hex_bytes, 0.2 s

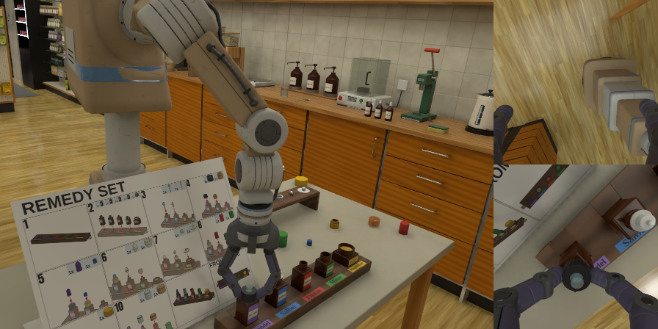R 33 460 619, 0 100 0, 100 0 -6, 22, tips 0 -19 145, 0 20 146. L -191 129 1588, 0 100 0, 47 0 -88, 126, tips 0 75 146, 0 -74 147. Base. Camera 547, 2 33 94, 100 -6 0

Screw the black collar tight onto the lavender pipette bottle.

7F97FC7FB7FF802C82F19800800800800800800800800800800800800000800800800800800800800800800
